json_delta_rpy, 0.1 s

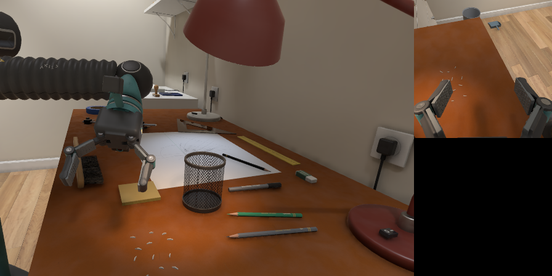R 477 41 91, 31 -73 -60, -89 -45 8, 96. Camera 722 -222 273, -32 91 -28, 93 35 7

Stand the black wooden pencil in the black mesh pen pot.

{"arm": {"position": {"x": 0.0, "y": 0.0, "z": 7.0}}}
